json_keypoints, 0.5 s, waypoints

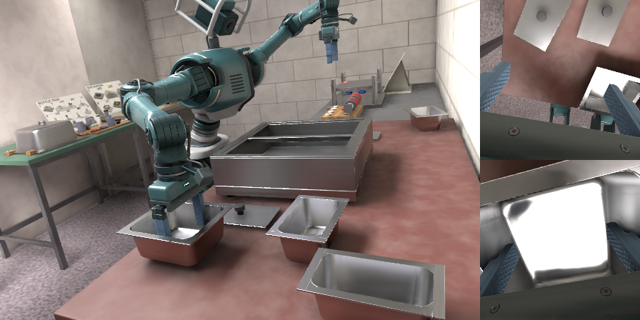R 289 -741 49, -2 0 -100, -5 -100 0, 103. L 422 231 297, 0 0 -100, 0 -100 0, 110. Base. Camera 698 -1274 383, -43 86 -29, 90 40 -14
{"right": {"points": [290.6, -740.6, 168.6, 292.1, -679.7, 48.3, 285.4, -802.3, 48.8]}, "left": {"points": [421.7, 230.9, 417.5, 421.7, 165.9, 297.5, 421.6, 295.9, 297.5]}, "base": [0.0, 0.0, 0.000]}

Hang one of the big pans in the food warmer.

{"right": {"points": [310.3, -664.6, 266.3, 291.5, -603.1, 146.4, 325.5, -726.8, 146.3]}, "left": {"points": [421.2, 231.6, 417.7, 421.3, 166.5, 297.7, 421.2, 296.5, 297.6]}, "base": [-0.1, -0.1, 0.000]}
